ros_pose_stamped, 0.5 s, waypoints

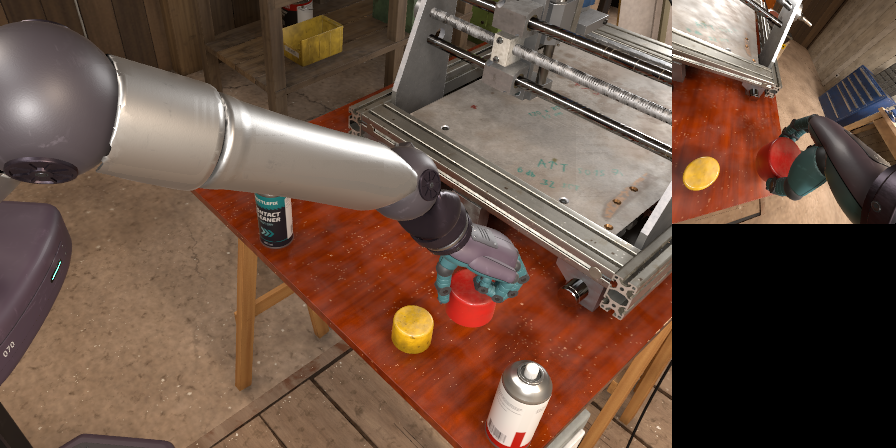R 685 138 206, 0 0 -100, 97 23 0, 57, tips 15 9 125, 24 81 125, 7 82 125, -10 43 56, -22 42 51. Camera 553 -389 804, -7 73 -68, 100 9 0
pose: {position: {x: 0.6852, y: 0.1381, z: 0.2062}, orientation: {x: -0.622, y: -0.783, z: 0.000, w: 0.001}}
gripper: {position: 0.0571}
thumb: {thumb_x: 0.0154, thumb_y: 0.0090, thumb_z: 0.1246}
index: {index_x: 0.0244, index_y: 0.0806, index_z: 0.1253}
middle: {middle_x: 0.0066, middle_y: 0.0816, middle_z: 0.1252}
ring: {ring_x: -0.0100, ring_y: 0.0429, ring_z: 0.0560}
little: {little_x: -0.0218, little_y: 0.0416, little_z: 0.0507}

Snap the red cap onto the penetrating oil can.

pose: {position: {x: 0.7558, y: 0.0625, z: 0.2053}, orientation: {x: -0.642, y: -0.766, z: 0.002, w: 0.001}}
gripper: {position: 0.0426}
thumb: {thumb_x: 0.0185, thumb_y: 0.0547, thumb_z: 0.1117}
index: {index_x: 0.0219, index_y: 0.0569, index_z: 0.1203}
middle: {middle_x: 0.0059, middle_y: 0.0566, middle_z: 0.1172}
ring: {ring_x: -0.0101, ring_y: 0.0432, ring_z: 0.0558}
little: {little_x: -0.0214, little_y: 0.0416, little_z: 0.0507}
